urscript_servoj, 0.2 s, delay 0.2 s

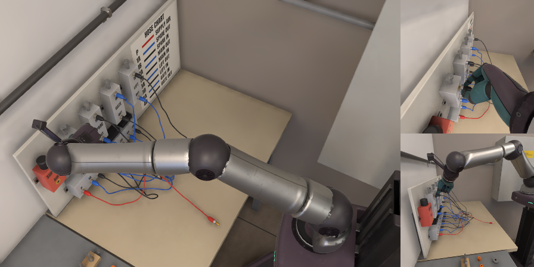R joints -7 59 1 43 129 -77 -39, 775 -60 311, 51 -20 -84, -35 -94 1, 2, tips 15 35 124, 16 59 126, 7 45 63, -11 43 56, -22 41 51. Torso joints 790. Base. Camera 245 507 1280, 16 -57 -80, -96 -27 0
servoj([-0.1309, 1.0281, 0.0256, 0.7427, 2.2572, -1.3509, -0.6791])
rq_move(250)
set_thumb([0.015, 0.035, 0.124])
set_index([0.016, 0.059, 0.126])
set_middle([0.007, 0.045, 0.063])
set_ring([-0.011, 0.043, 0.056])
set_little([-0.022, 0.041, 0.051])
set_torso([0.790])
set_base([0.000, 0.000, 0.0000])

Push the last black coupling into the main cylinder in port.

servoj([-0.1979, 0.8910, -0.0713, 1.0839, 2.1578, -1.0898, -0.2630])
rq_move(236)
set_thumb([0.015, 0.031, 0.124])
set_index([0.015, 0.063, 0.125])
